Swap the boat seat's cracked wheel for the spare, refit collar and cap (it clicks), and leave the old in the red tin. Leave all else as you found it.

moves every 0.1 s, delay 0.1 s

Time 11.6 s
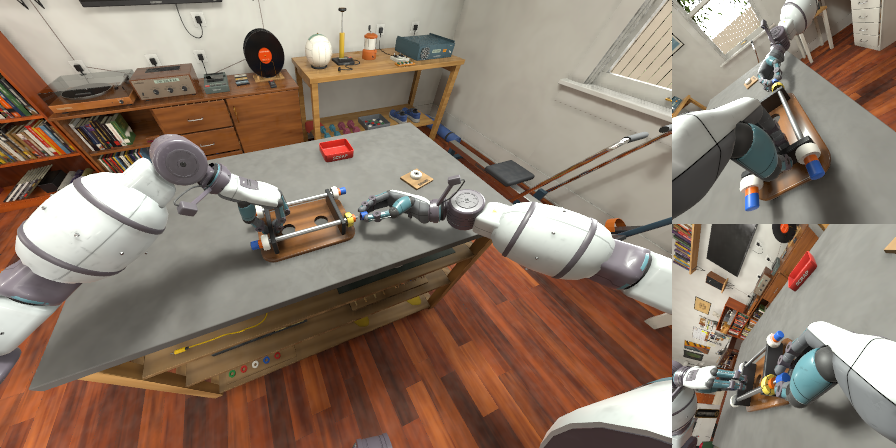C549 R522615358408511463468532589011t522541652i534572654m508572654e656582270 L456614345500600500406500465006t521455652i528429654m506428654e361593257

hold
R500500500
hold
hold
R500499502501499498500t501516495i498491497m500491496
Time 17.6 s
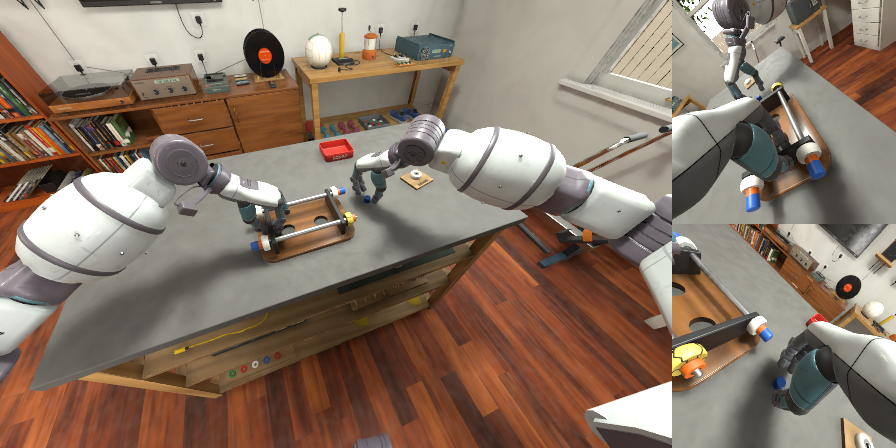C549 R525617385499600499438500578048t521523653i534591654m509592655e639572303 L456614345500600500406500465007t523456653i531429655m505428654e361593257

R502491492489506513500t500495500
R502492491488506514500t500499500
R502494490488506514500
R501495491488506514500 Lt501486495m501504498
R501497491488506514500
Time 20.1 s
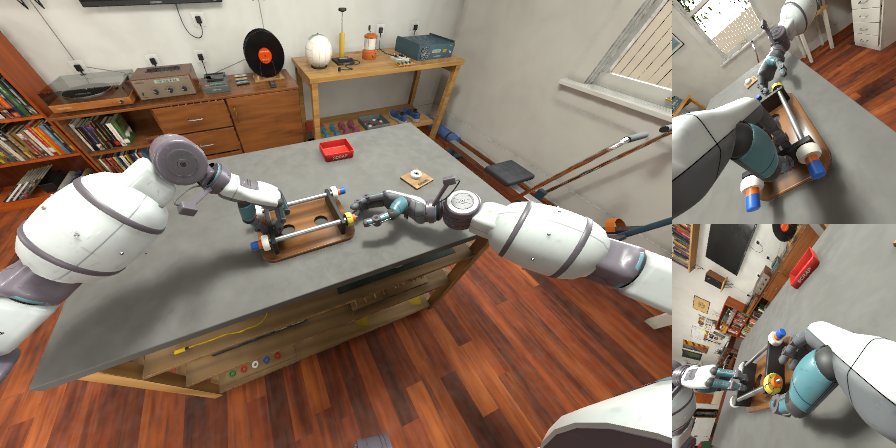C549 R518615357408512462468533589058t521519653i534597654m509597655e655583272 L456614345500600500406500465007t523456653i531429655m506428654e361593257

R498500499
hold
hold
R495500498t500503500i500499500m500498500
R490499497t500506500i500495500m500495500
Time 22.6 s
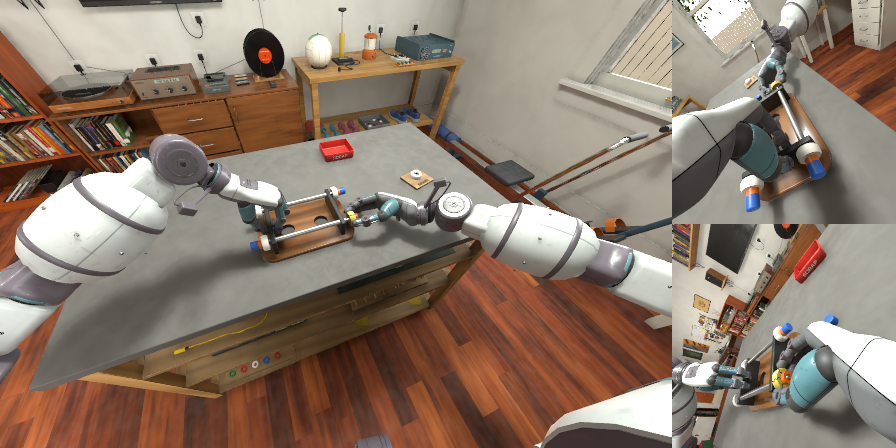C549 R513615355408512462468533589032t521531653i534584654m509583654e653584274 L456614345500600500406500465007t523456653i531429655m506428654e361593257

R496500498
R495500498
R495500498
hold
R499499500
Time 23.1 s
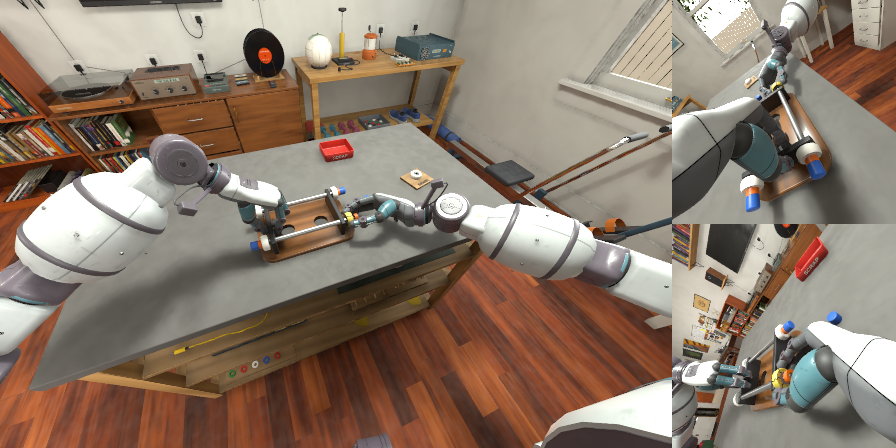C549 R510615354408512462468533589032t521531653i534584654m509583654e653585274 L456614345500600500406500465007t523456653i531429655m506428654e361593257

hold
hold
Rt501507499i500497499m500496499
R499500500t500502500i500499500m500499500
Rt500499500i500501500m500501500
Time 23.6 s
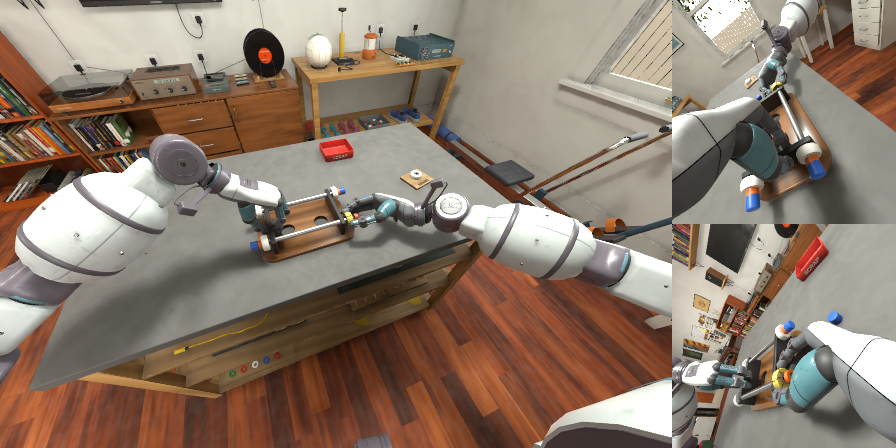C549 R510615354408512462468533589033t521530653i534584654m509584655e653585274 L456614345500600500406500465007t523456653i531430655m506428654e361593257

hold
Ri500501500m500501500
Rt500499500i500501500m500501500
R503500500i500502500m500502500
R506500502e502496499
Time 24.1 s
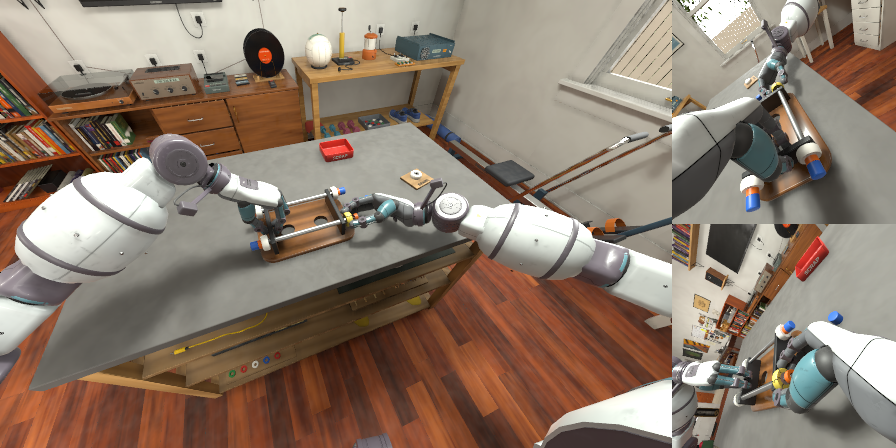C549 R511615354408512462468533589037t521529653i534586654m509586655e653585274 L456614345500600500406500465007t523456653i531429655m506428654e361593257

R509500503
R510499503m500501500
R506500502
Ri500501500
hold
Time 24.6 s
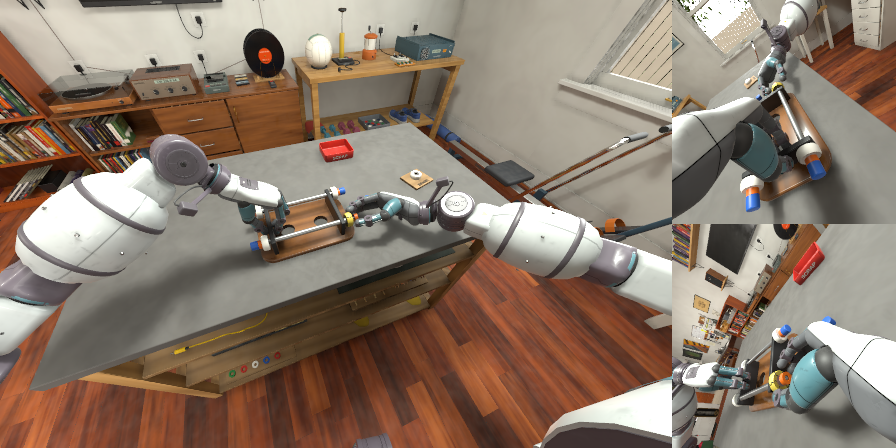C549 R514615356408512462468533589038t521528653i534587654m509587655e654584273 L456615345500600500406500465007t523456653i531430655m506428654e361593257

R500500500
Rt501502500i500499500m500497499
R501500500t501505500i500496500m500494499
Rt500505500i500496500m500495500
R501500500t500504500i500496500m500496500
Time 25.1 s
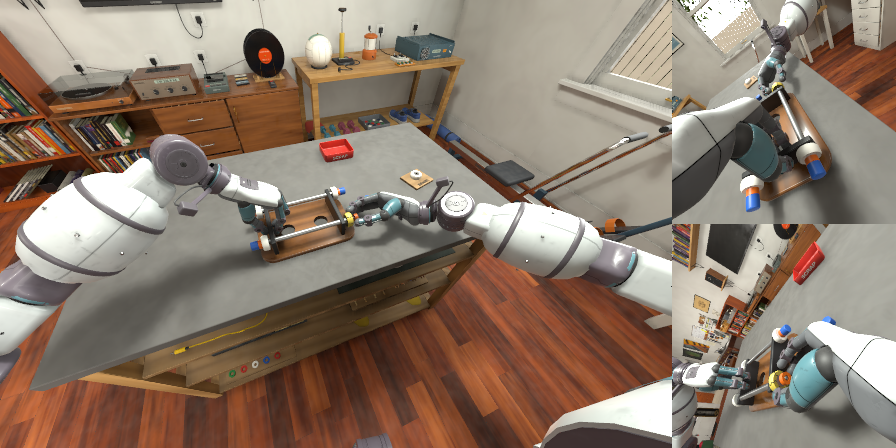C549 R514615356408512462468533589031t522532653i534584654m509583654e654584273 L456615345500600500406500465007t523456653i531430655m506428654e361593257

R501500501t500504500i500496500m500496500
R502500501i500496500m500495500
Rt500504500i500495500m500496500
Rt500504500i500495500m500495500
Rt500504500i500495500m500495500
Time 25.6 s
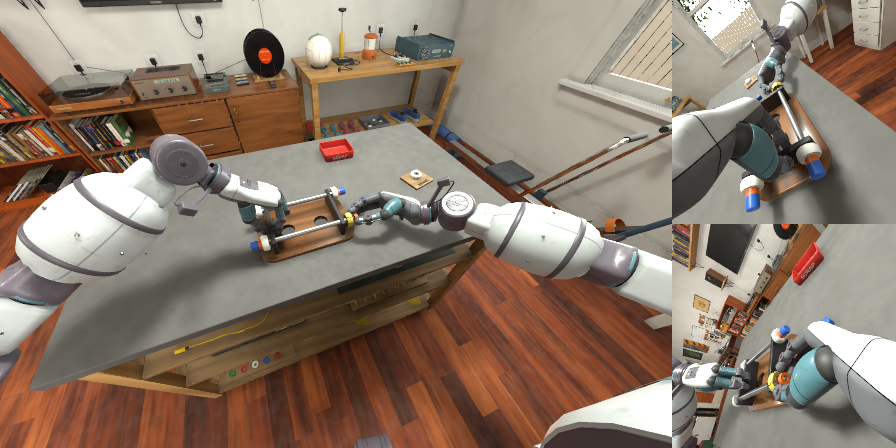C549 R515615356408512462468533589018t522538653i534578655m509576654e654583273 L456615345500600500406500465007t523456653i531430655m506428654e361593257

Rt500504500i500495500m500495500
Rt499499500i500495500m500501500
Ri500495500
Rt500505499i499499500m500497499
Rt501509498i499498498m500494498
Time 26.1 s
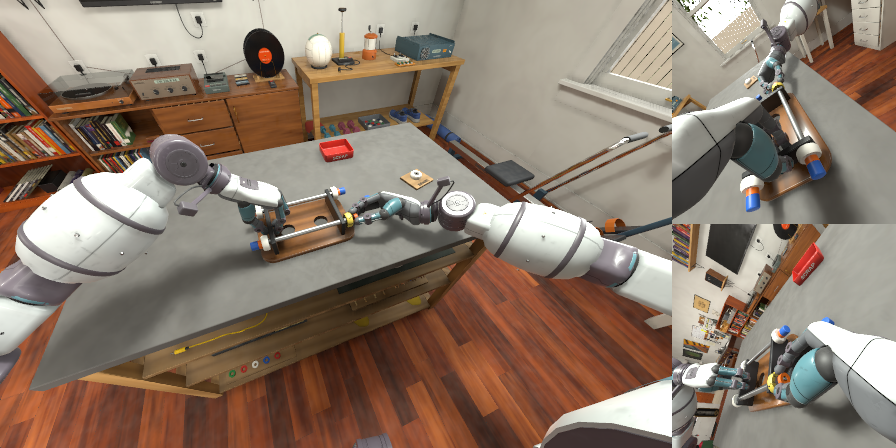C549 R515615356408512462468533589015t521538653i534573655m509575655e654583273 L456615345500600500406500465007t523456653i531430655m506428654e361593257

Rt500506499i499499499m500496499
Rt500506499i499497499m500496499
R503500501t500507498
R507500503
R512499505501499499500m499495498
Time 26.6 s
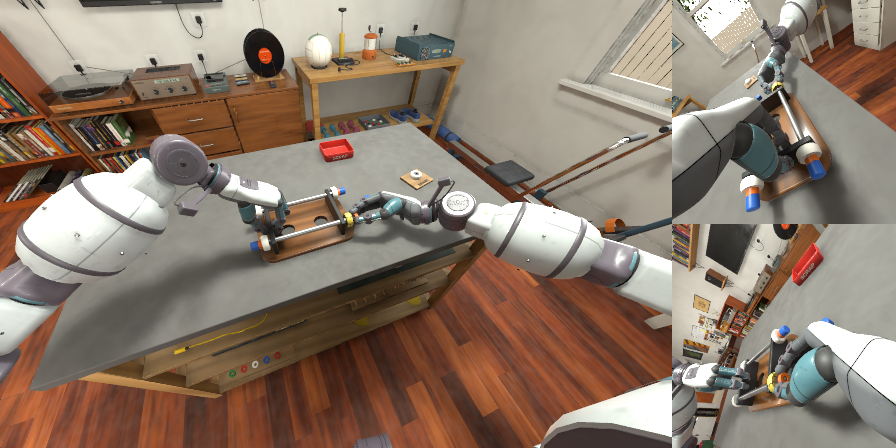C549 R516615356408512462468533589013t522540653i533573655m509574655e654583273 L456615345500600500406500465007t523456653i531430655m506428654e361593257

R514499507503499497500
R512497509505498494500
R508495511507496491500
R504494512510495489500
R502494512511494487500
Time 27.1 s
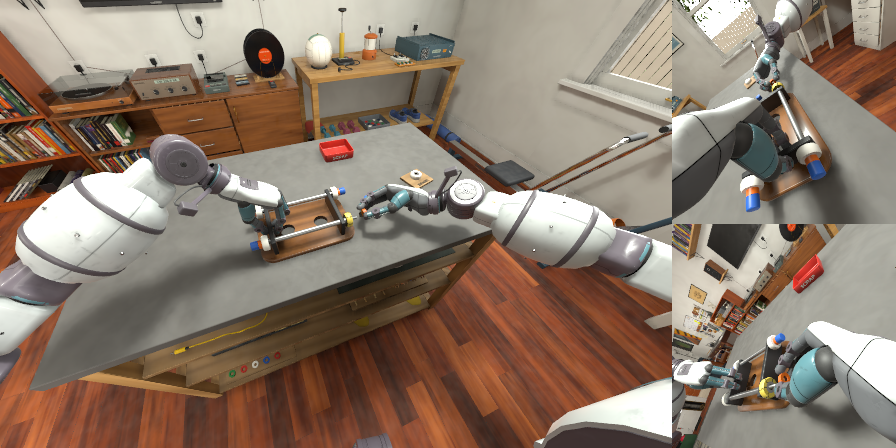C549 R522613362414530459466526590013t522540653i533573655m508574655e655578276 L456615345500600500406500465007t523456653i531430655m506428654e361593257

R501494511511494486500
R500494511512494486500
R500494511512493486500t499507498i500497499
R500494511512493486500
R500496511512494487500 Li498512496
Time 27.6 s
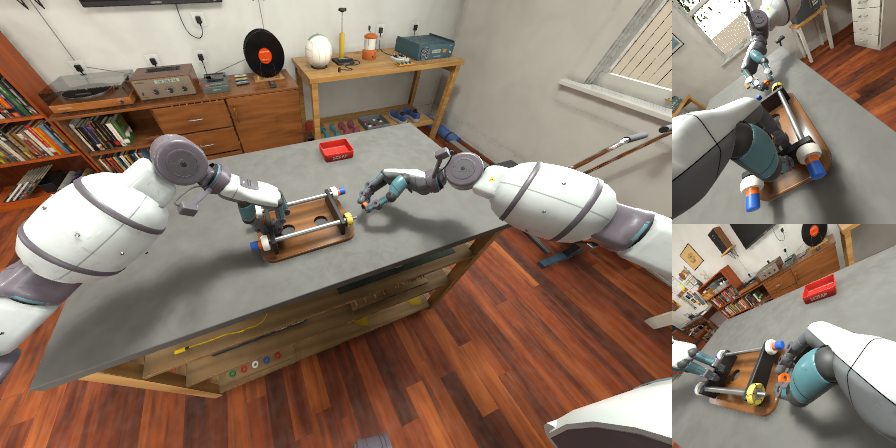C549 R523612367428556459461517591013t521540653i534573654m508574655e652573284 L456615345500600500406499465007t523456653i531430655m506428654e361593257

R500496511512494487500e494492515
R500497510512494486500
R499496510512494486500
R499497510511494486500
R499498510511494486500t499508498m500495498
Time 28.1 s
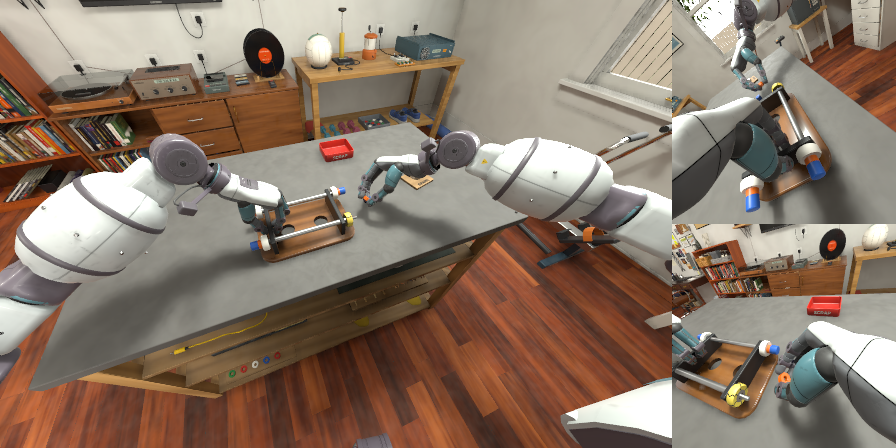C549 R523611374452582468454508588013t521540653i534573654m508574655e649570291 L456614345500600500406500465007t522457653i530430655m506429654e361593258

R500498510512494486500t499507498
R500497510512494486500i500498499
R499498510512493487500
R499500510512493487500t499508498
R499501510512494486500
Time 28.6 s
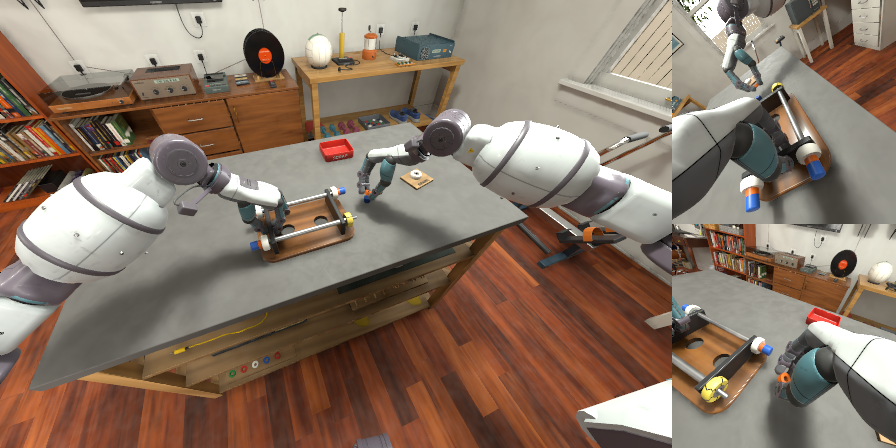C549 R524611379475595481445502584013t521540653i534573654m509574655e644569298 L456614345500600500406500465007t522457653i530430655m506429654e361593258

R498501509512494486500
R499501509511494486500t500509498m500494497
R499502509511494487500
R499505508510495489500i499497499
R500508505508496491500t500510497
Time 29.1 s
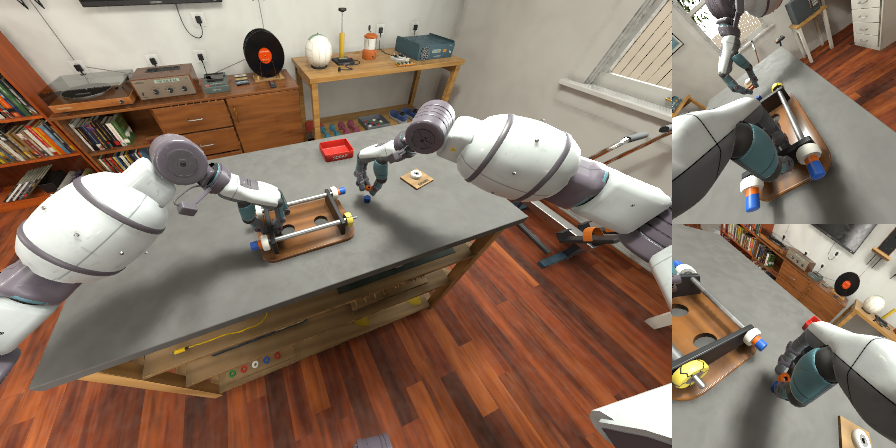C549 R525612385499600500437500578012t521540653i534573654m509574654e639570304 L456614345500600500406500465007t522457653i530430655m506429654e361593258

R500507503505497494500
R499507502
R499504501501500499500t499508498i499498500
R500502500t499506499m500495498
hold
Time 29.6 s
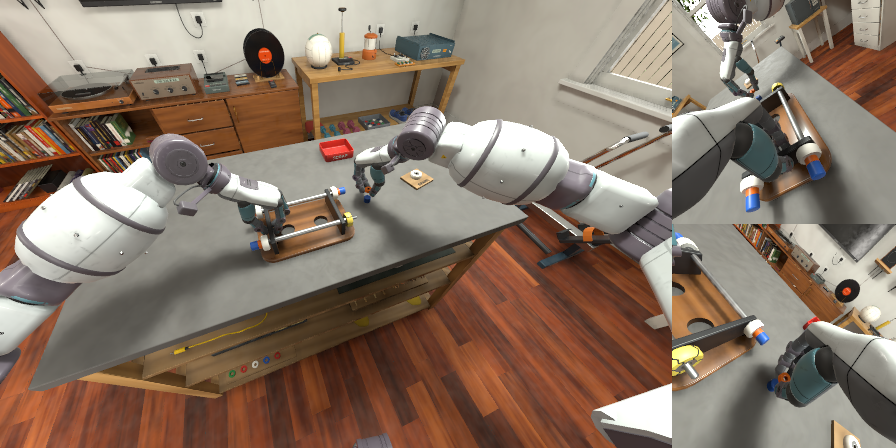C549 R525615386505600505435500576013t521540653i533573655m509574654e638570305 L456614345500600500406500465007t522457653i530430655m506429654e361593257

Rt499507498i500498499
hold
R499504500
R499508500
R500511501
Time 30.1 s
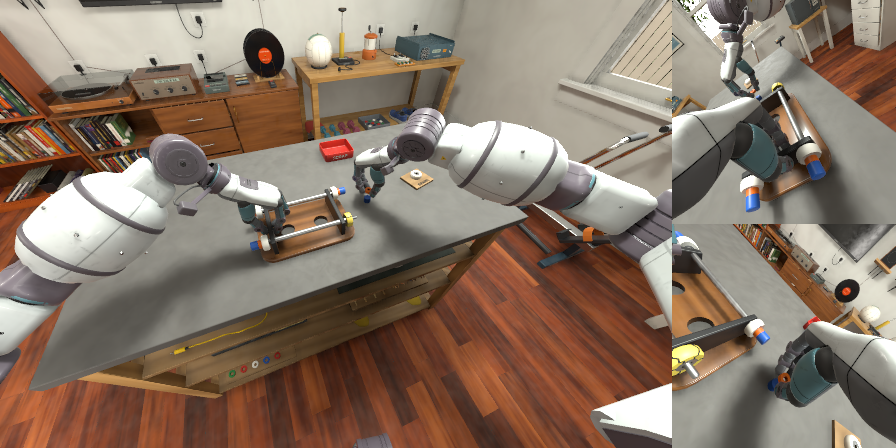C549 R525617386505600505435500576013t521540653i534573654m509574654e637571305 L456614345500600500406500465007t522457653i530430655m506429654e361593258

R500511501
R500510500
R500507500
hold
R500501500
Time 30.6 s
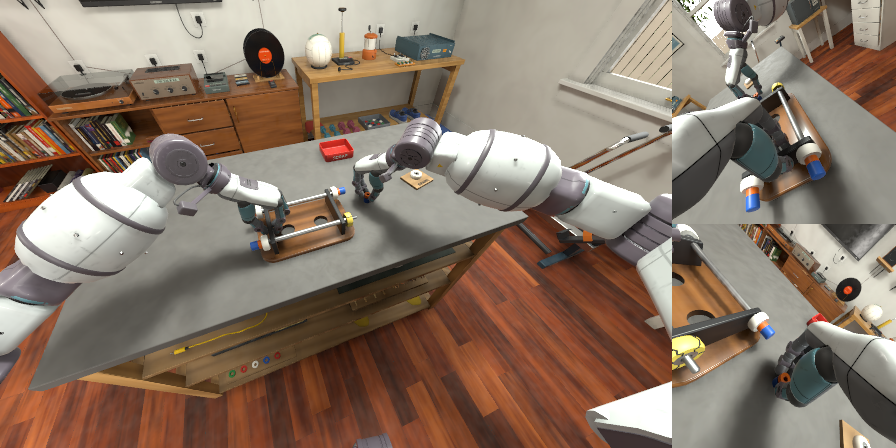C549 R525621386505600505435500576013t521540653i534573654m509574654e637573304 L456614345500600500406500465007t522457653i530430655m506429654e361593257

hold
hold
Rt500505499i500499500m500496499
R500501500t500502500m500499500
Rt500499500i500501500m500500499
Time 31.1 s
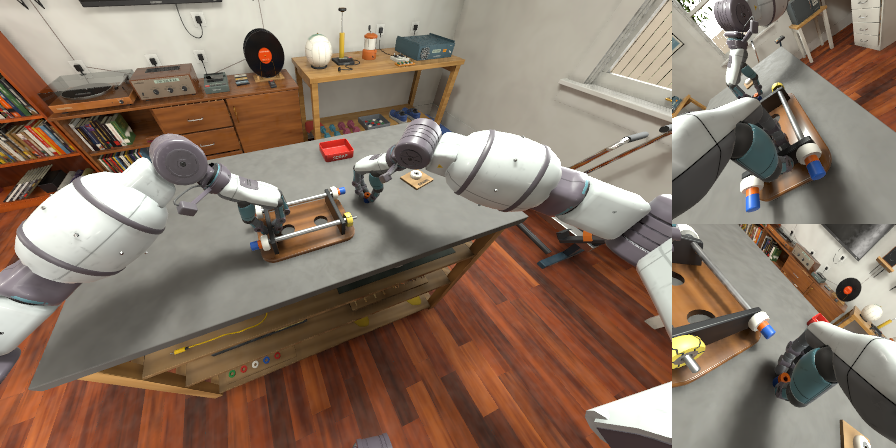C549 R525621386505600505435500576014t521539653i534573654m509574655e637573304 L456614345500600500406500465007t522457653i530430655m506429654e361593258

Rm500500499
Rt500499500i500501500m500501500
Ri500502500m500501500
R500496500t500497500i500503500m500503500
R500491500t500494500i500507500m500508500
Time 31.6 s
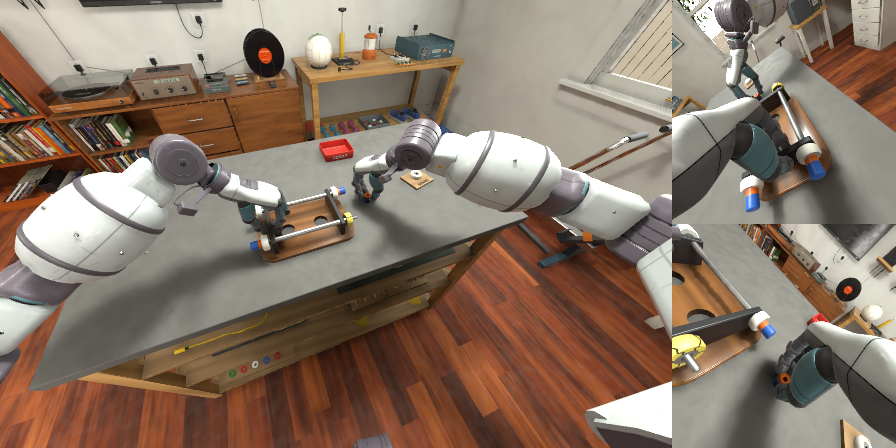C549 R525621386505600505435500576018t521537654i534575654m509576654e637573304 L456614345500600500406500465007t522457653i530430655m506429654e361593258

R500485500499500501500t500491500i500510500m500510500e501491502
R500481498497501503500t501490500i500512500m500511500
R501480496494503506500t501490500i500512500m500510500
R501484494491505510500t501490500i500511500m500511500
R501487493490506512500i500508500
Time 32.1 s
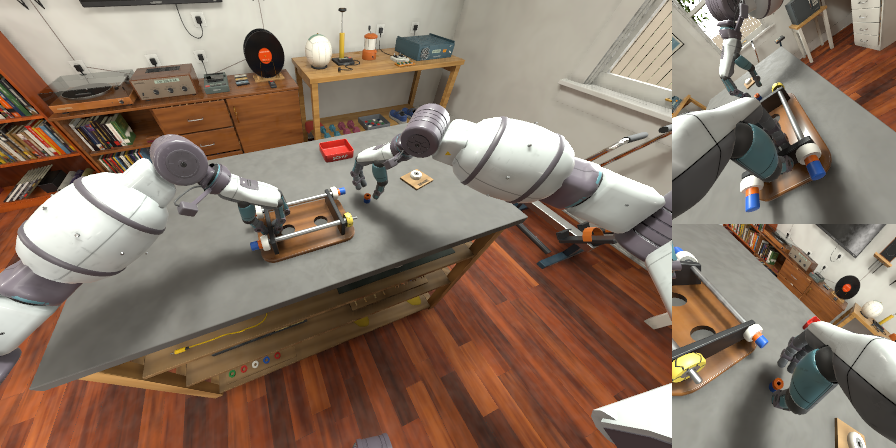C549 R525611384494600495439500580053t522521654i534594654m509595655e639569303 L456615345500600500406500465007t522457653i530430655m506429654e361593257

R501489491489506513500
R502490491488506514500
R502492490487506515500
R502495490487507515500
R501497490488507514500
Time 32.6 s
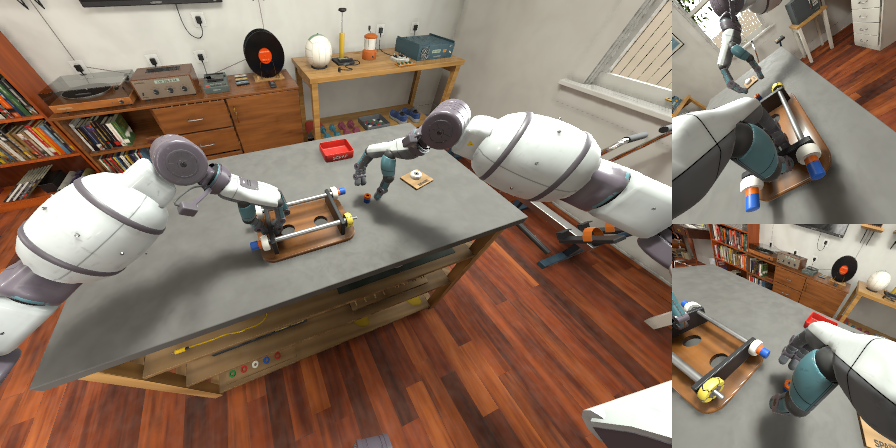C549 R524607378470593478448503585057t522519654i534597654m509597655e645568297 L456615345500600500406500465007t522457653i530430655m506429654e361593257

R501500490488506514500
R502502490488506514500
R502503490488506514500
R501503490488507514500
R501502490488507514500
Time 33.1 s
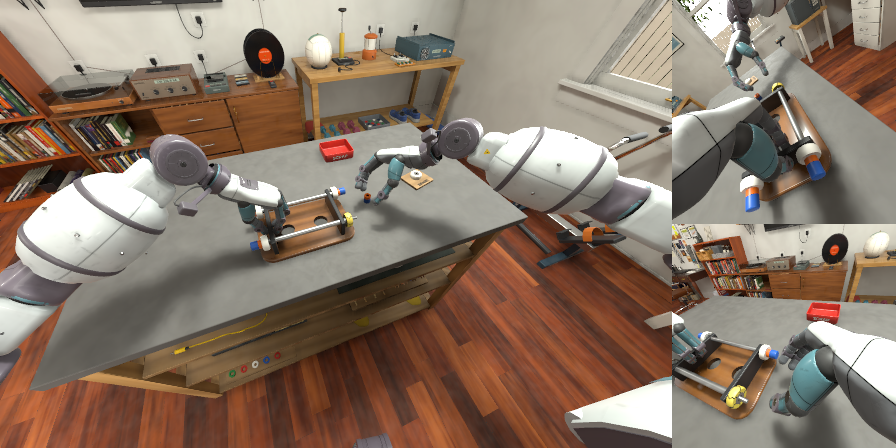C549 R524607372442573464457511590057t522519654i534597654m509597655e650570290 L456615345500600500406500465007t522457653i530430655m506429654e361593257

R501503489488506515500
R501504489488506515500
R501506489487506514500
R500508488487507514500e507503486
R500510489488507514500
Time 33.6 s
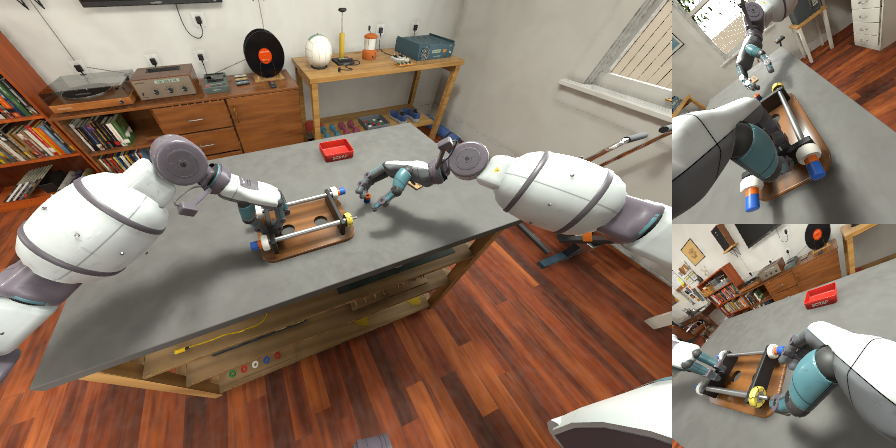C549 R523608366423549458463520591057t522519654i534597654m509597655e654572282 L456615345500600500406500465007t522457653i530430655m506429654e361593257

R501513488488506514500
R500514488488506514500
R498514488488506514500
R496513488489506513500 Lm500503499
R492510489492504510500
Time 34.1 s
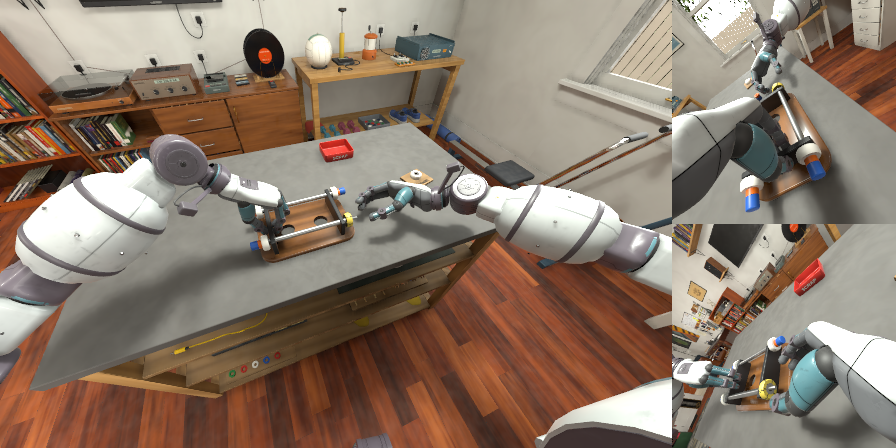C549 R522614360410519461467530589058t522519654i534597654m509597655e656579273 L456615345500600500406500465007t522457653i530430655m506429654e361593257

R488506490495503506500
R488503493497501503500
R490501496
R494500498500500500500
R498500499
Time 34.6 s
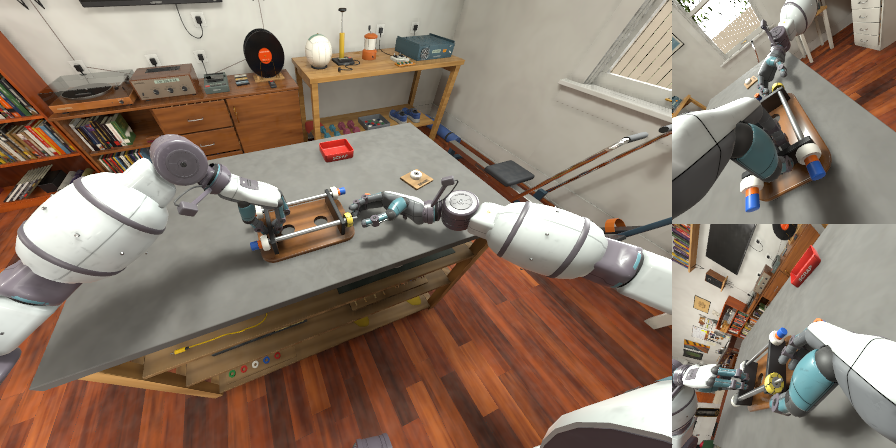C549 R517615357408511462468533589058t522519654i534597654m509597655e655583272 L456615345500600500406500465007t522457653i530430655m506428654e361593257

hold
hold
R496500498t500505500i500499500m500498500
R491500496t500508500i500495500m500495500
R487500496m500495500
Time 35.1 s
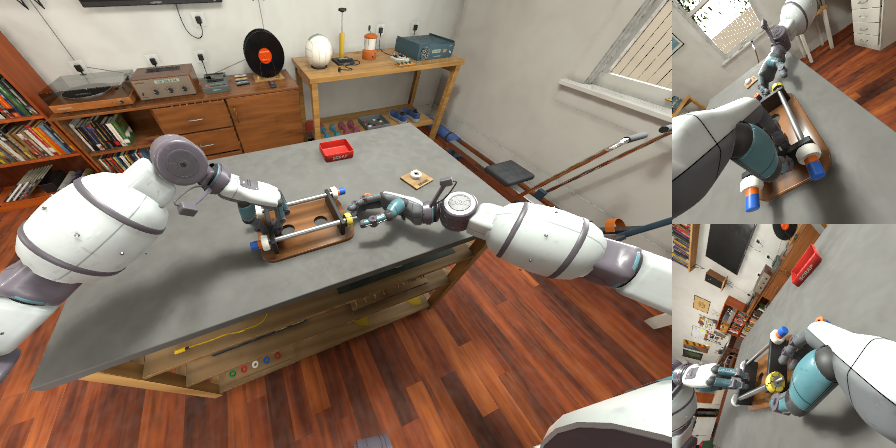C549 R515615356408511462468533589051t522523654i534595654m509595655e654583273 L456615345500600500406500465007t522457653i530430655m506428654e361593257

R488500496t500505500i500495500m500495500
R490500496t500504500i500496500m500495500e499498505
R493500497t499504500i500496500m500495500
R496500499t499504500i500496500m500495500
Rt500505499i500496500m500495500
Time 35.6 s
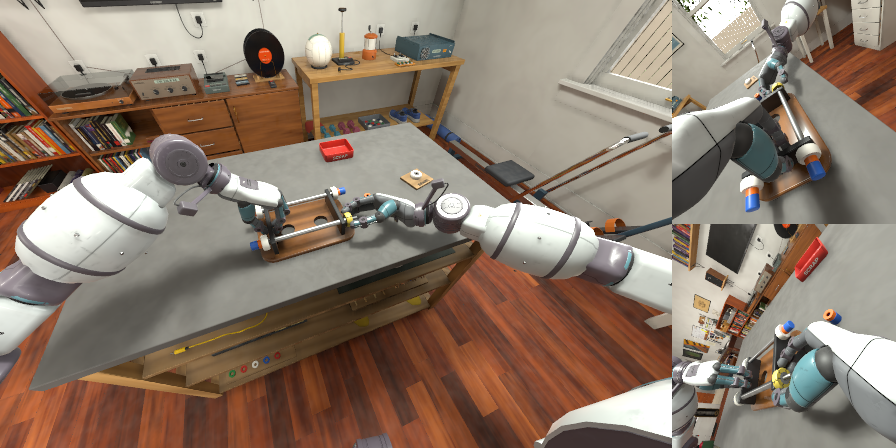C549 R511615354408512462468533589037t521530654i534588654m509587655e653583275 L456614345500600500406500465007t522457653i530430655m506428654e361593257

Rt500505499i500496500m500498500
Rt500500499i500496501m500501500
Rt500502500i499500500m500498499
Rt501506499i499498499m499495499
Rt501509499m499494499
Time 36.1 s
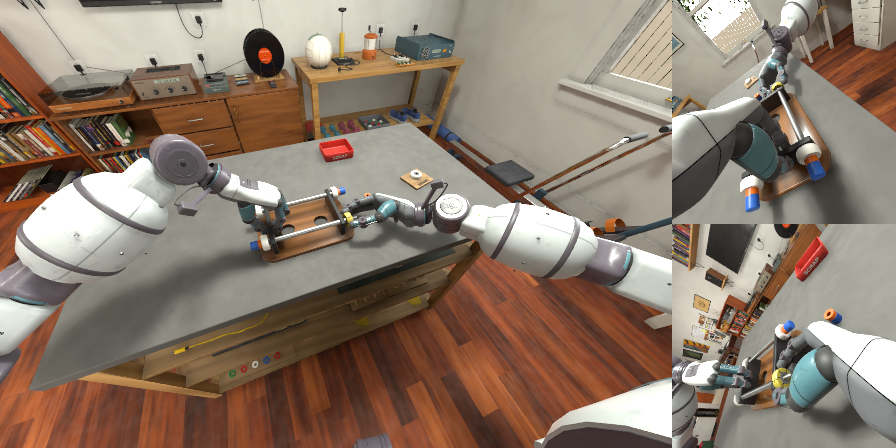C549 R511615354408512462468533589034t521532653i533586655m509586655e653583275 L456614345500600500406500465007t522457653i530430655m506428654e361593257

Ri500497499
R501500500t500509498i500496499
R503500501m500495498
R507500503
R513500505t500509498
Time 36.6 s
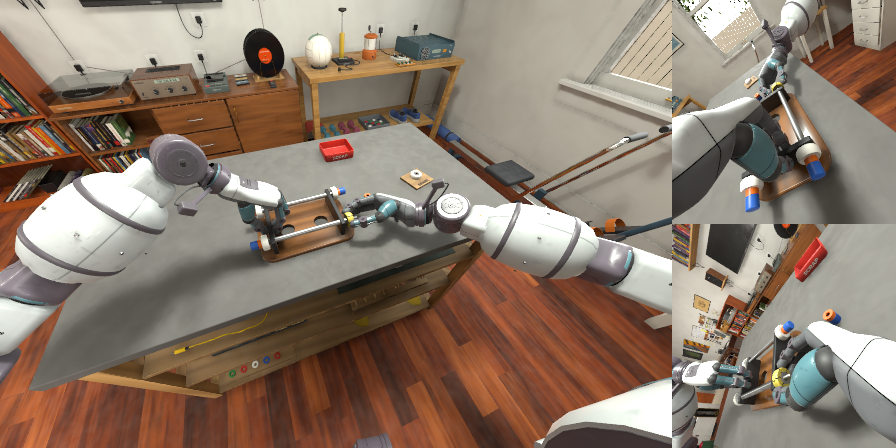C549 R513615355408512462468533589032t522532653i534585654m509585655e653583274 L456614345500600500406500465007t522457653i530430655m506428654e361593257

R518500506
R519499508501500499500
R517498510503499497500t500510498
R511495513505497494500m500494499
R505494516507496491500
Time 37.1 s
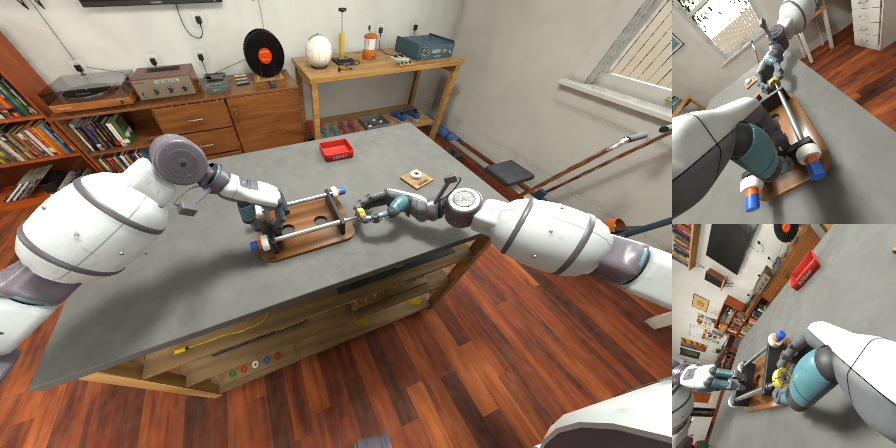C549 R521614359409517461467531589032t521532653i534585654m509585655e655580273 L456614345500600500406500465007t522457653i530430655m506428654e361593257

R499492518510495488500t500511497i499495499m500494498
R495491518511494487500
R494490518512494486500
R495490518512494486500
R495490518512494486500e490489523
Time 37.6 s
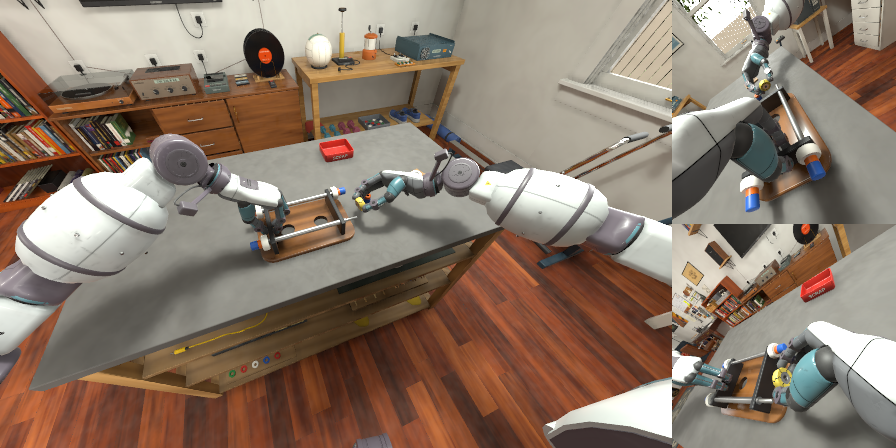C549 R519610369421545459464521591032t521533653i533585654m509585655e651575284 L456614345500600500406500465007t522457653i530430655m506428654e361593257

R494491518512494486500
R494490518512494486500
R494491517512494486500
R493491517511494486500
R493491518511495486500
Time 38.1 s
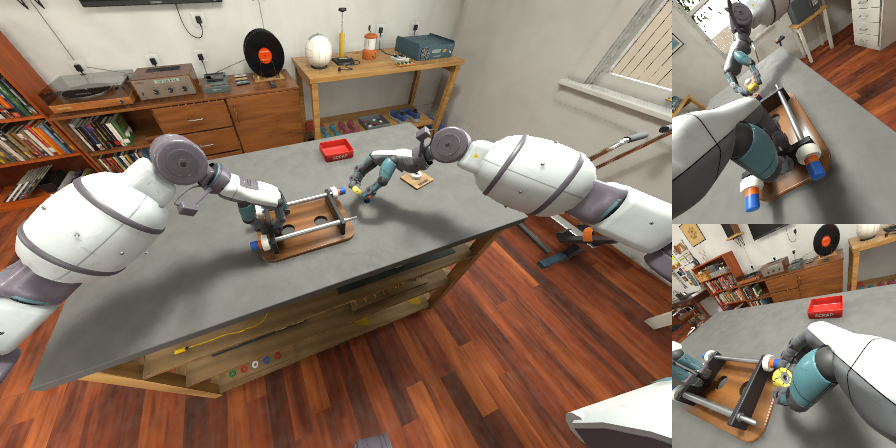C549 R517606379443574464457511590032t521533653i533585654m509585655e645572296 L456614345500600500406499465007t522457653i530430655m506428654e361593257

R493492522509499486500
R492493526507503487500
R491494531504509488500
R490496535502513489500
R490496536501515489500
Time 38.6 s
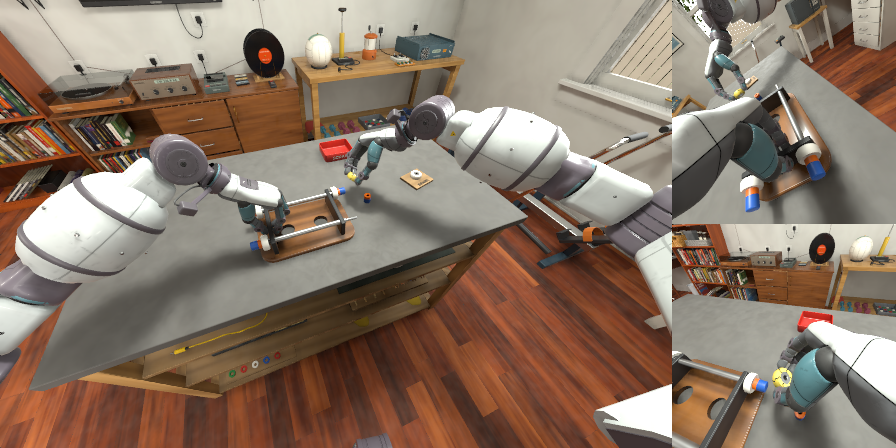C549 R513604394456586475469511594032t521533653i533585654m509585655e634570309 L456614345500600500406499465007t522457653i530430655m506428654e361593258

R489497537501516489500
R489496538501517489500
R489497538501516489500
R489497538501516489500
R489498537501516489500
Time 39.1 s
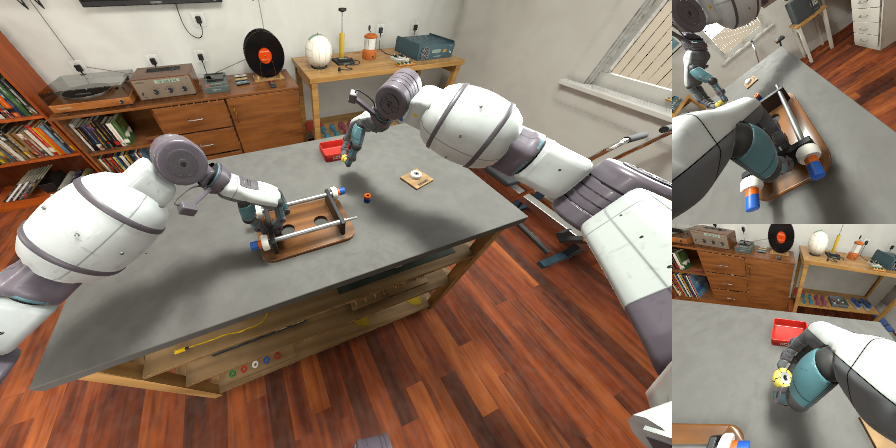C549 R509602414468594486500514599032t521533653i533585654m509585655e616567324 L456614345500600500406499465007t522457653i530430655m506428654e361593258

R489498538501517489500
R489499538501516489500
R488502538501516489500
R488505539501516489500
R488507539501516489500
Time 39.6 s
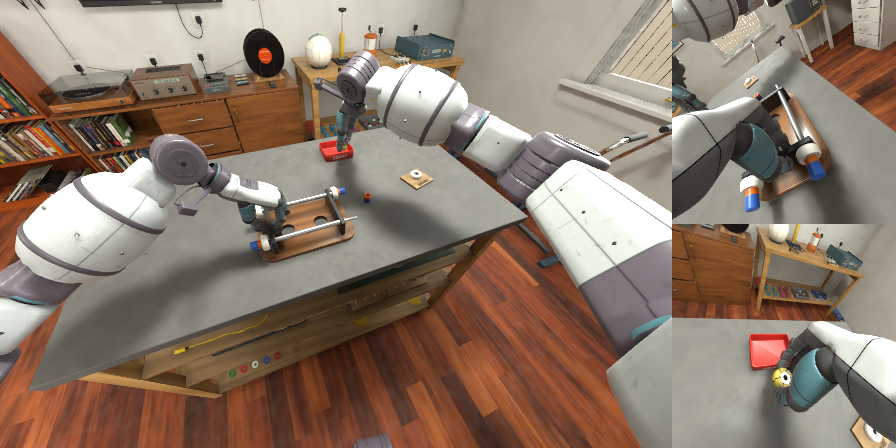C549 R504602435484599493531511594032t521533653i533585654m509585655e590561337 L456614345500600500406499465007t522457653i530430655m506428654e361593258

R488508539501516489500
R488509539502516489500
R488510537502516489500
R490513530501513491500
R493515522501509494500
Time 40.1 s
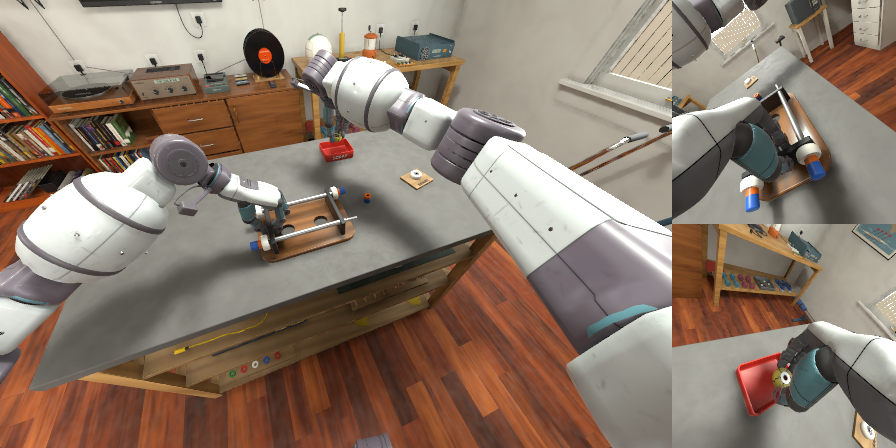C549 R498607454501600496557503582032t521533653i533585654m509585655e556555344 L456614345500600500406499465007t522457653i530430655m506428654e361593258

R497514513502505496500
R499511505
R500508501
hold
hold
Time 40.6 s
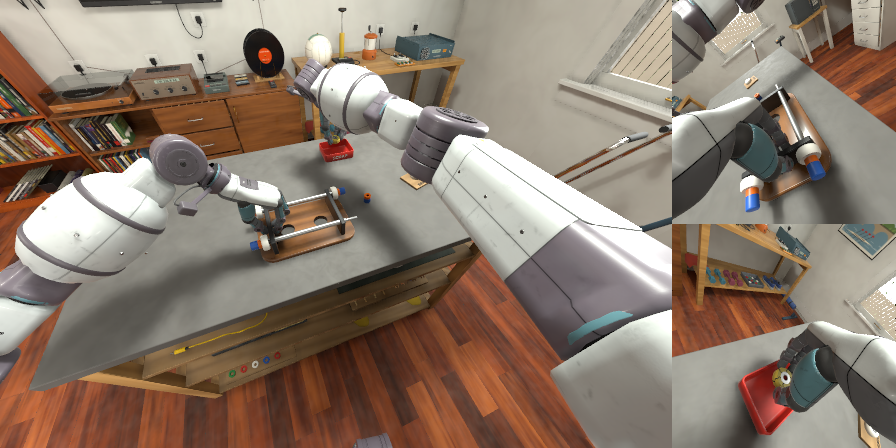C549 R498611458504600497561500579032t521533653i533585654m509585655e547555344 L456614345500600500406500465007t522457653i530430655m506428654e361593257

hold
R502505497
R503509495
R503513494
R502514495
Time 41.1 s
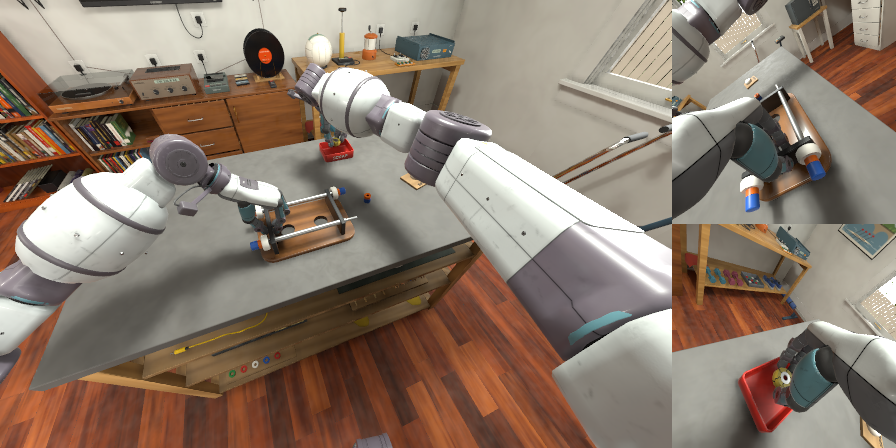C549 R499614456504600497561499579032t521533653i533585654m509585655e550557343 L456614345500600500406500465007t522457653i530430655m506428654e361593257

R501516497
R500515499t499511498m500493498
R499511500
R499508500
R500504500
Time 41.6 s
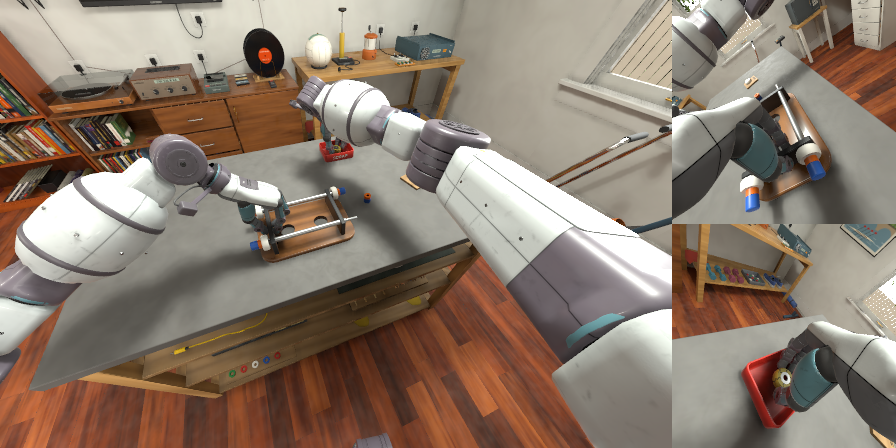C549 R499621456504600497561500579032t520532653i533584654m509585655e550560343 L456614345500600500406500465007t522457653i530430655m506428654e361593257

hold
hold
hold
Rt500506499i500498500m500497499
R500499500t500501500i500499500m500499500
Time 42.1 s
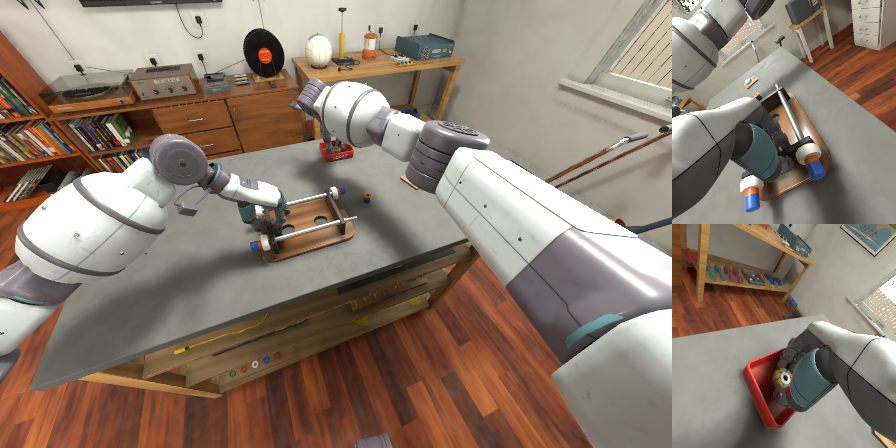C549 R499622456504600497561500579032t520532653i533585654m509585655e550560343 L456614345500600500406500465007t522457653i530430655m506428654e361593257

Rt500499500i500501500m500501500
hold
Rt500499500i500501500m500501500
Ri500502500m500501500
R500497500t500498500i500502500m500503500
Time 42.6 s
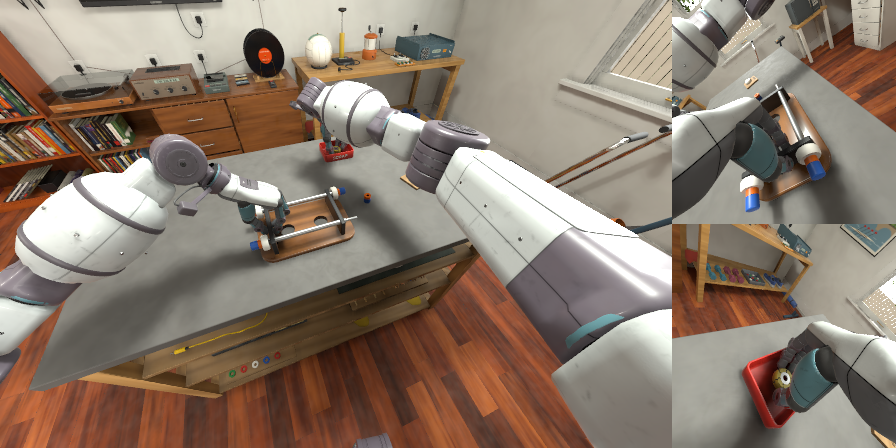C549 R499621456504600497561500579036t520530653i534586654m509587655e551560343 L456614345500600500406500465007t522457653i530430655m506428654e361593257

R500492500m500502500
R500485500t501498500
R503479498
R511478494500497500500
R522482488499493499500 Lt503485496i499513495
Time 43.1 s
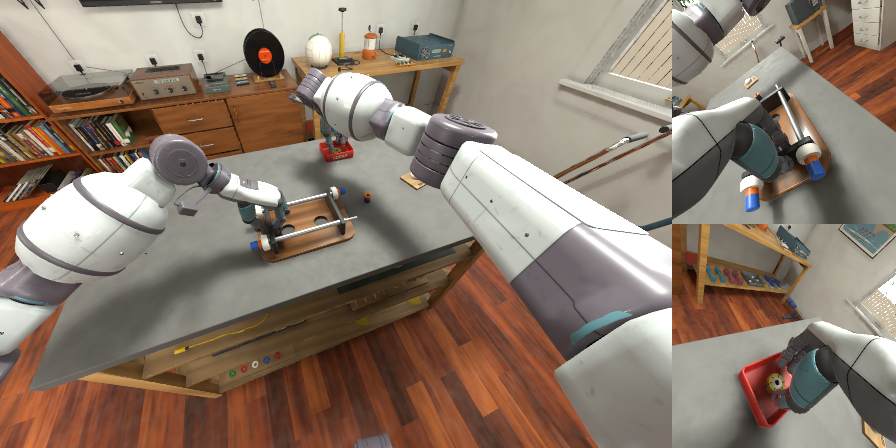C549 R501613454504600498559499580040t521528653i534588654m509589655e556557343 L456614345500600500406500465007t522457653i530430655m506428654e361593257

R534489481499490499500
R543493476499487500500
R549497472499486500500e576507484
R549497471498485500500
R549499471498485499500
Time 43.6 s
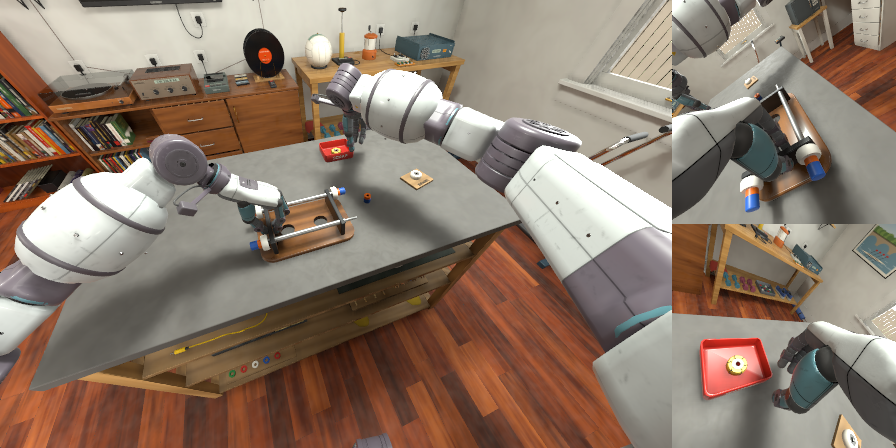C549 R522609442507600499539499592040t521528653i534588654m509589655e592558337 L456614345500600500406500465007t522457653i529430655m506429654e361593257

R549500472499485499500
R549501472499485500500
R549501472498485500500
R549501471498486499500
R549501471499486499500
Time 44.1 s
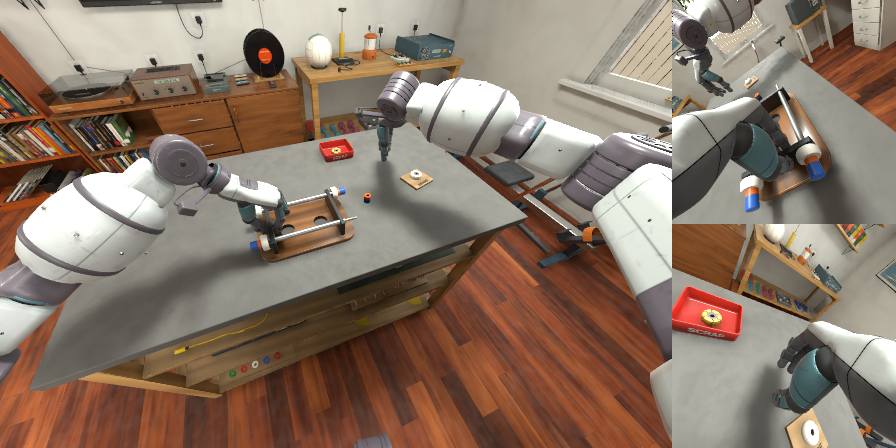C549 R548609427509600500513499599040t521528653i534588654m509589655e624557321 L456615345500600500406500465007t522457653i529430655m506429654e361593257

R548504472499485500500
R547506474498486500500
R539509478498488500500
R528512484499491500500
R515512491
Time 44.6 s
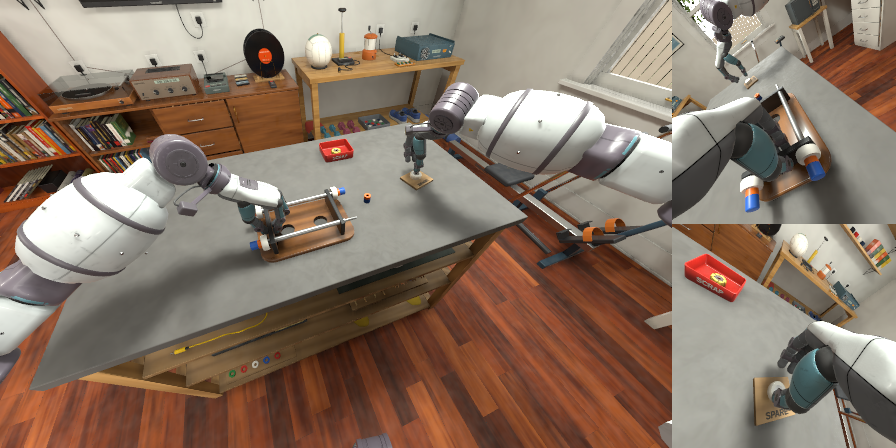C549 R569612415510599502490499600040t521528653i534588654m509589655e645554302 L456615345500600500406500465007t521457653i529430655m506429654e360593258

R506510497
R502506499
R501502500
R501500500500499500500
hold
